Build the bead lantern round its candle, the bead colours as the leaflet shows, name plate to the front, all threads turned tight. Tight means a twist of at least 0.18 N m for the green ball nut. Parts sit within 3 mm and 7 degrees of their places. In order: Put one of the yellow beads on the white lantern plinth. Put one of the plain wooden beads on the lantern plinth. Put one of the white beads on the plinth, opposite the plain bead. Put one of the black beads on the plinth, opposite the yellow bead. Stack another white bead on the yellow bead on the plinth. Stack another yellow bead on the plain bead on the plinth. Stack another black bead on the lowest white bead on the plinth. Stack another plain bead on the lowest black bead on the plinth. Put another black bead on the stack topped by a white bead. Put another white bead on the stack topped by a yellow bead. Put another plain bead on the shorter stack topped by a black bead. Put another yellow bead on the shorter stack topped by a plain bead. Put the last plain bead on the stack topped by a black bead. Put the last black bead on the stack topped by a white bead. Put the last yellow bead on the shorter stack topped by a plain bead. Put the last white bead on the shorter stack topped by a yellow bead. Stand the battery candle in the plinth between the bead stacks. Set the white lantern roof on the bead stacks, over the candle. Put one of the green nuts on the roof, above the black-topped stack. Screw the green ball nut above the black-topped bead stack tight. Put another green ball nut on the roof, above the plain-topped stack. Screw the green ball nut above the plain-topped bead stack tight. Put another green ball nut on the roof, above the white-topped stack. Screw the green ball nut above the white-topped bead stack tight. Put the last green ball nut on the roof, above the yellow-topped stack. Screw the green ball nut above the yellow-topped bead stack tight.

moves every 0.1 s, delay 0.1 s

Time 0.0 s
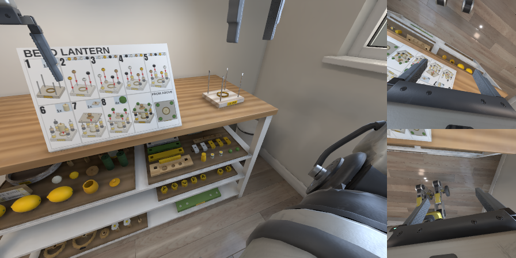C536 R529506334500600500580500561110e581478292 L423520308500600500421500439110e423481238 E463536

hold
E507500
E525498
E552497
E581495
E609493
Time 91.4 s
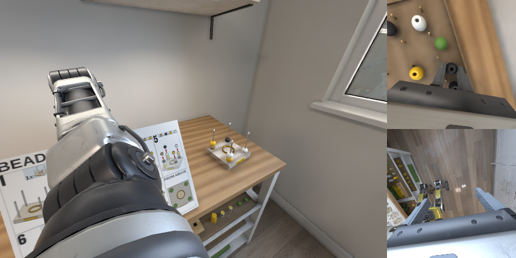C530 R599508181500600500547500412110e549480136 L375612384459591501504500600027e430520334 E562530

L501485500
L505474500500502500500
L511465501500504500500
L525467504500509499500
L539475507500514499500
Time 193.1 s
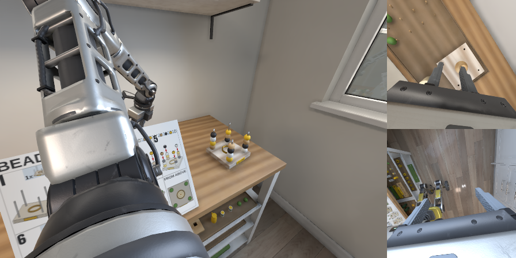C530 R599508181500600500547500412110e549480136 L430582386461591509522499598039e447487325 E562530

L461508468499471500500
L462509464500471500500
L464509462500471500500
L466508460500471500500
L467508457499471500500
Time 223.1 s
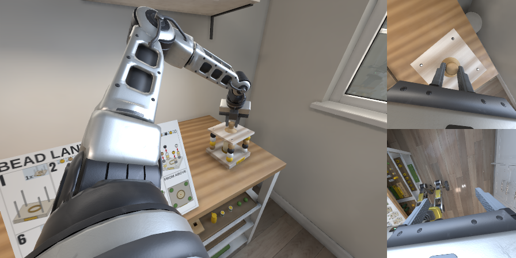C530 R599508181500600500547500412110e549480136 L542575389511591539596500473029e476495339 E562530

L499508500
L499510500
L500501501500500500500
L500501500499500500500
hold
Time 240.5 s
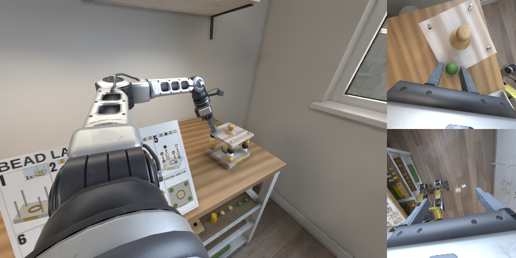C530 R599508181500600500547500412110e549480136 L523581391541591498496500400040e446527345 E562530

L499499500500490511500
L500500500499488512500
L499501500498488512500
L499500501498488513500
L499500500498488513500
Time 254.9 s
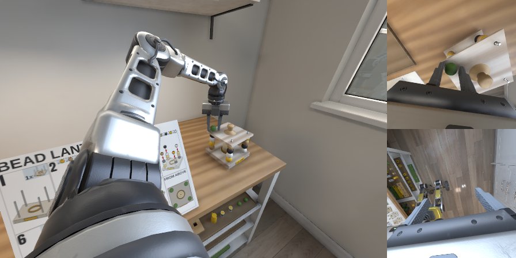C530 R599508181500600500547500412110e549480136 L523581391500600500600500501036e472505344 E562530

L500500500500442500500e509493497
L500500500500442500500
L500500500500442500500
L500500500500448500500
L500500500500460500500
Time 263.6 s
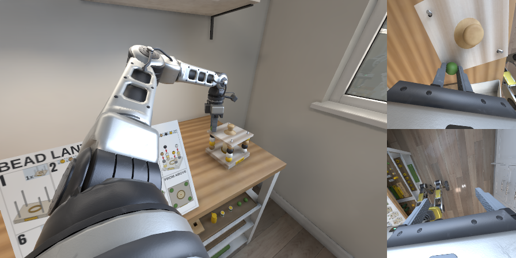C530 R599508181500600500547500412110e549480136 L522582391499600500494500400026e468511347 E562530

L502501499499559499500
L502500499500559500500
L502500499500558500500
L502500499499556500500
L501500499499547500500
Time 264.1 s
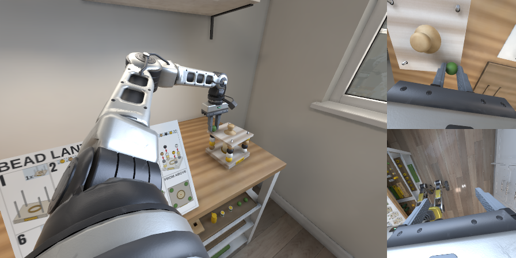C530 R599508181500600500547500412110e549480136 L522582391500600501408500462026e466515348 E562530

L501500500499534500500
L501500500500518500500
hold
hold
hold
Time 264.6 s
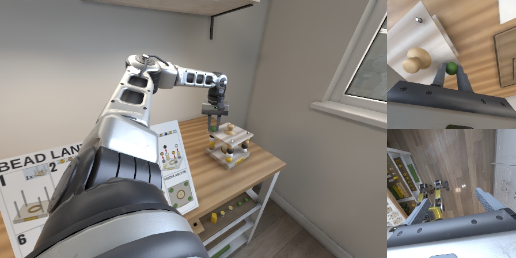C530 R599508181500600500547500412110e549480136 L522582391500600500401500514026e466516348 E562530

hold
hold
L501500500500500500510
hold
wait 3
L500500500500484500500
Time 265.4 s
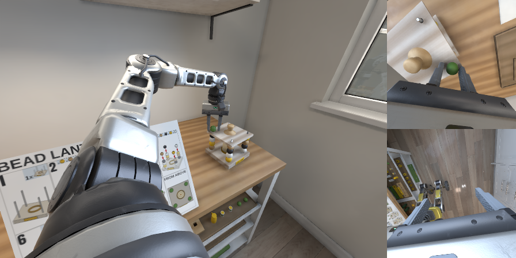C530 R599508181500600500547500412110e549480136 L523582391500600500401500514036e466515348 E562530

L500500500500460500500e500500500
L500500500500446500500
L500500500500442500500
L500500500500441500500
L500500500500441500500
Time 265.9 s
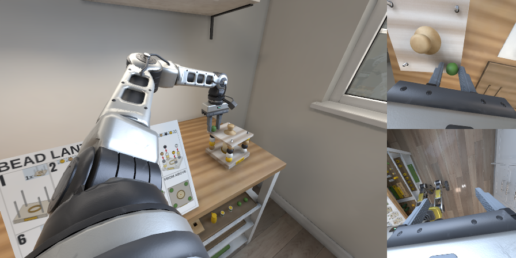C530 R599508181500600500547500412110e549480136 L523582391500600500424500435036e467513348 E562530

L500500500500442500500e502496499
L500499500500442500500
L500500500500441500500
L500500500501441500500
L500500499501442500500
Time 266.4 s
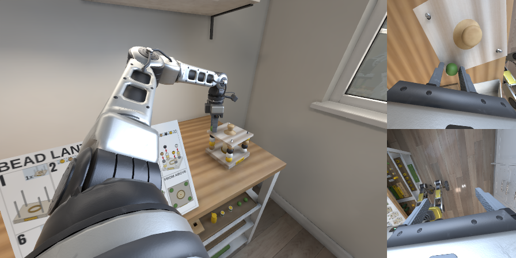C530 R599508181500600500547500412110e549480136 L523582391500600500514500401036e468511347 E562530

L500500500500442500500
L500500500500441500500e505495499
L500500500500441500500
L500500500500442500500
L500500500500442500500
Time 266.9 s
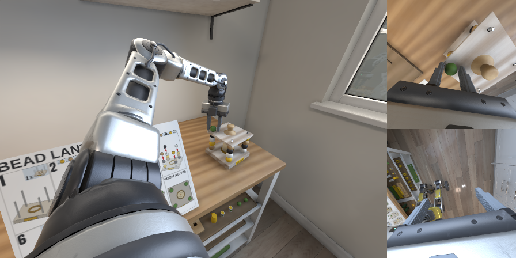C530 R599508181500600500547500412110e549480136 L523582391500600500598500481036e471506345 E562530

L500500500500441500500
L500500500500441500500
L500500500500442500500
L500500500500442500500
L500500500500449501500
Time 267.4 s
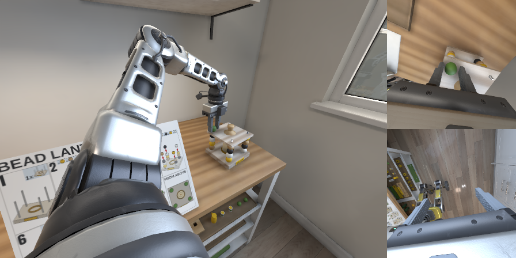C530 R599508181500600500547500412110e549480136 L523582391500600500560500580036e477500342 E562530

L500500500500461501500
L500500500500477500500
L500499500500491499476
hold
hold
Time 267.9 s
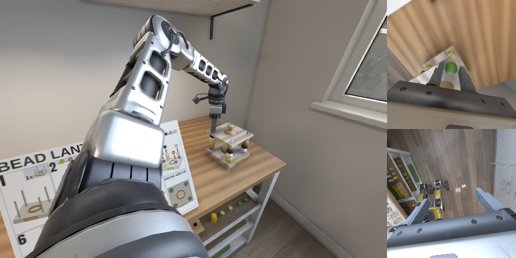C530 R599508181500600500547500412110e549480136 L523582391500600500514500599034e479498341 E562530

hold
hold
L500500500500516500500
L500501500500540500500
L500501500500554500500
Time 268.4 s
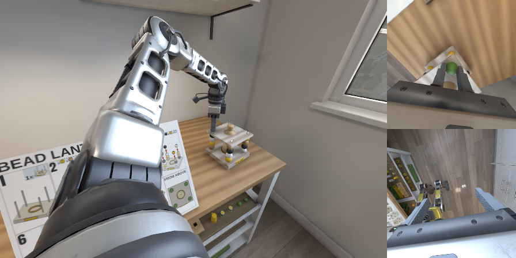C530 R599508181500600500547500412110e549480136 L522582391500600500532500595026e478499341 E562530

L500501500500558500500
L501501500500559500500
L501501501500559500500
L501501501500558500500
L501501500500558500500e491513506
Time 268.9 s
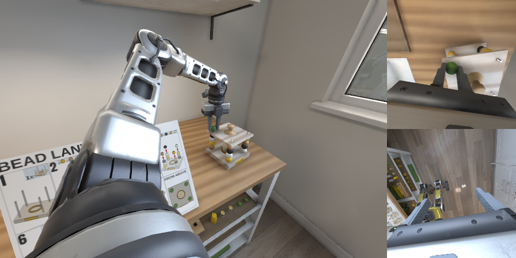C530 R599508181500600500547500412110e549480136 L522582391500600500600500503026e472505345 E562530

L501501500500559500500
L502501500499559500500
L502501499499559500500
L502501499499559499500
L502501499499559499500
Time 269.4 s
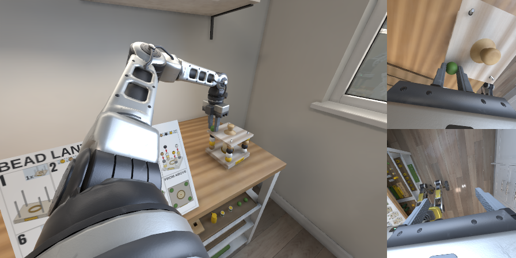C530 R599508181500600500547500412110e549480136 L522582391499600500546501411026e469510346 E562530

L502501499499558499500
L503501498499558499500
L503501498499559500500
L502501498499559500500
L502501499499559500500
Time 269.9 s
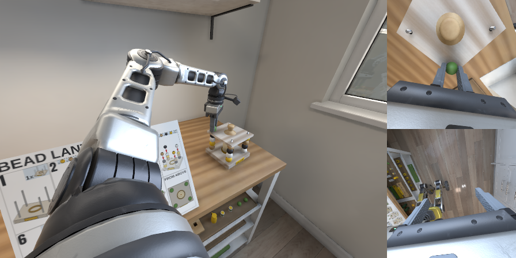C530 R599508181500600500547500412110e550480136 L522582391499600500450500414026e467513347 E562530

L502501499499559500500e497508502
L502501498499559500500
L502501498499551500500
L501501498499539500500
L501501498499524500500
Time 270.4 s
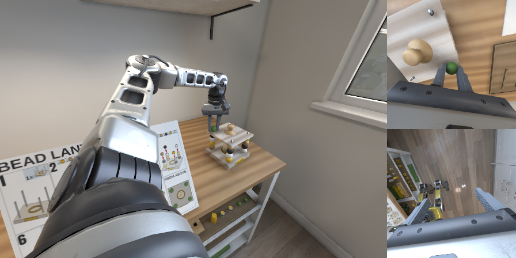C530 R599508181500600500547500412110e549480136 L522582391500600501400500505026e466516348 E562530

L501501498499510500500
hold
hold
L500500500500500500500
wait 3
L500500500500500500510
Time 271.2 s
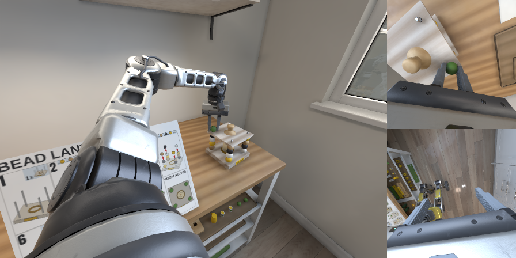C530 R599508181500600500547500412110e549480136 L522582391500600501401500515026e466516348 E562530

hold
hold
hold
L500500500500496500500
L500500499499476500500
L501500499499454500500
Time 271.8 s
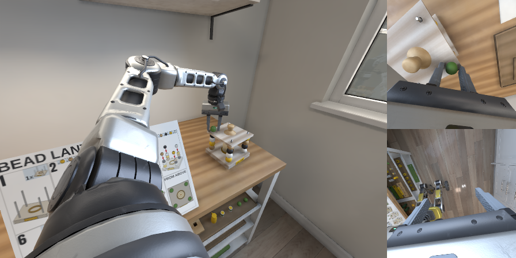C530 R599508181500600500547500412110e549480136 L522582391500600500400500507036e466516348 E562530

L501500499500444500500
L500500499500442500500
L500500500500442500500e501497499
L500500500501442500500
L500500500501441500500
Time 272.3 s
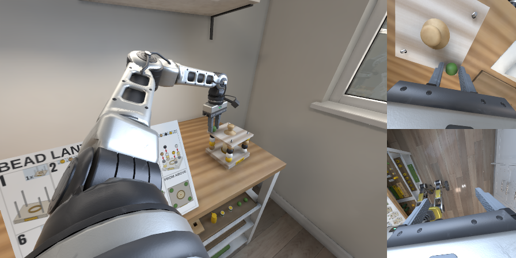C530 R599508181500600500547500412110e549480136 L523582391500600500436499423036e467514348 E562530

L500500500500441500500
L500500500500441500500
L500500500500442500500
L500500500500442500500e503495498
L500500500500441500500
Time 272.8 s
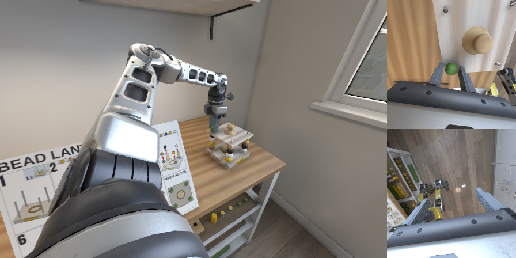C530 R599508181500600500547500412110e549480136 L522582391500600500542500409036e469510346 E562530

L500500500500441500500
L500500500501442500500
L500500500500442501500
L501500500500441500500
L500500500500441500500
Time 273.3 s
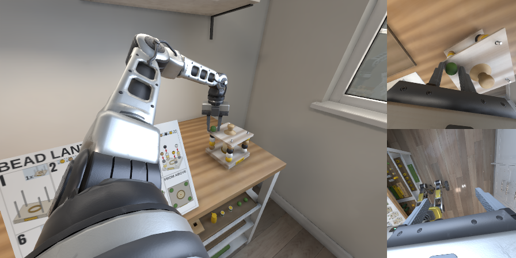C530 R599508181500600500547500412110e549480136 L523582391500600500600500499036e472505345 E562530

L500499500500442500500
L500500500500442500500e508492496
L500500500500443500500
L500500500500453501500
L500500500500466501500
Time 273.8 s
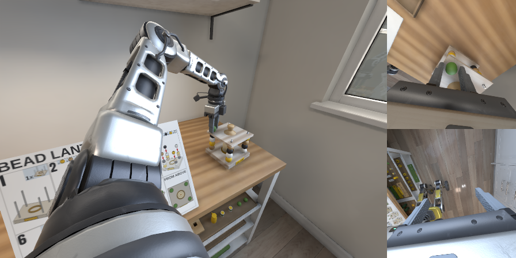C530 R599508181500600500547500412110e549480136 L523582391500600500545500589036e477500342 E562530

L500500500500481500500
L500500500500493500476
L499500500500499500500
hold
L500500500
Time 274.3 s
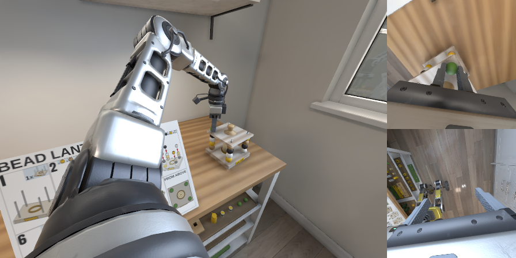C530 R599508181500600500547500412110e549480136 L523582391500600500513500599026e480498341 E562530

L500500500500503500500
L500500500500518500500
L500500500500535500500
L500500500500543500500
L500500500500545500500
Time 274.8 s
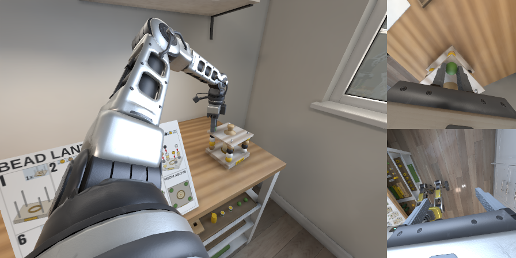C530 R599508181500600500547500412110e549480136 L523582391499600500540500592026e478500342 E562530

L500500500500545500500
L500500500500545500500
L500500500499542500500
L500500500499538500500
L500500500500534500500
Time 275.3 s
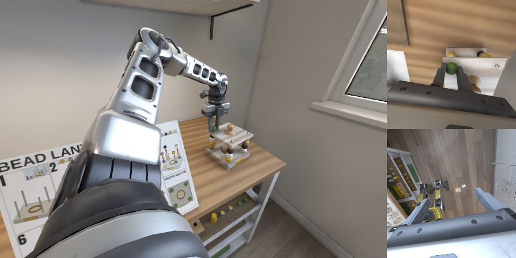C530 R599508181500600500547500412110e549480136 L522582391499600500595501532026e473504344 E562530

L501501500500531500500
L501501500500529500500
L501501500500529499500
L501502500500529499500
L501502500500529500500
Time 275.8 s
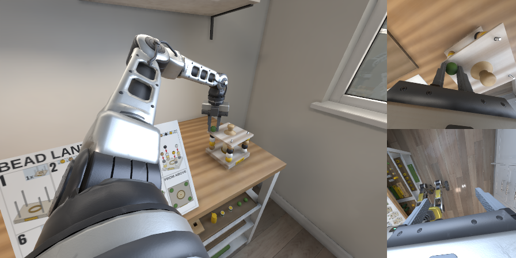C530 R599508181500600500547500412110e549480136 L522582391499600500596501474026e471506345 E562530

L501502500499529500500
L501502500499529500500
L501503500500529500500
L501503499500528500500
L500503499500524499500e495507503
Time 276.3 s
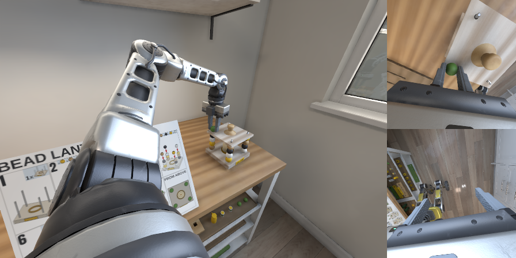C530 R599508181500600500547500412110e549480136 L523582391499600500569501428027e470508346 E562530

L500503499499518499500
L500503499499510500500
hold
L500502499
hold
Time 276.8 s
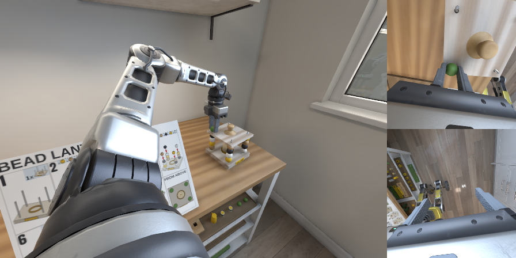C530 R599508181500600500547500412110e549480136 L523583391500600500547500412026e469510347 E562530

hold
L500502499500512500500
L500502499500523500500
L500502499499525500500
L500502499499523500500
L500502499500514500500
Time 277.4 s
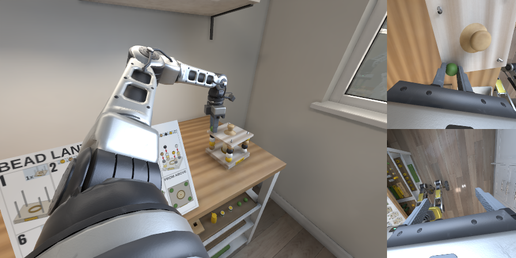C530 R599508181500600500547500412110e549480136 L523583391500600500518500402026e468511347 E562530

L500502499500505500500
hold
hold
L500502499499512501500
L500502499499523501500
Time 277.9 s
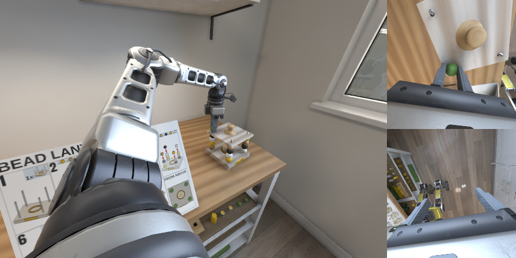C530 R599508181500600500547500412110e549480136 L523583391500600500503500400026e468512347 E562530

L500502499500527500500
L500502499500527500500
L500501500499527500500
L499501500499527500500
L500501500500527500500
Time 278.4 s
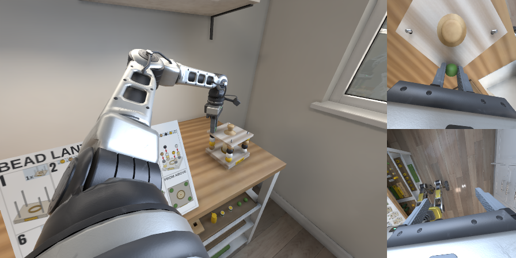C530 R599508181500600500547500412110e549480136 L522583391500600500454500411026e467513348 E562530

L500501500500527500500
L500501500500525500500
L500501500500521500500
L500501500500513500500
L500501500500505500500
